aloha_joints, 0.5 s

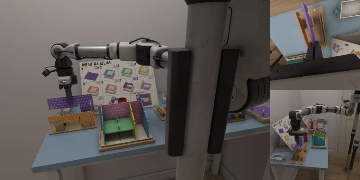R joints -23 97 -92 60 -83 91 -15, 629 531 136, 0 1 -100, 99 15 0, 3. Torso joints 620. Base. Camera -127 257 443, 94 -4 -34, -6 -100 -5
[-0.406, 1.690, -1.598, 1.055, -1.453, 1.591, -0.259, 0.03, 0.620, 0.000, 0.000, 0.000]

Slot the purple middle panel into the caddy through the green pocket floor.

[-0.176, 1.801, -1.467, 1.432, -1.356, 1.693, -0.086, 0.00, 0.620, 0.000, 0.000, 0.000]
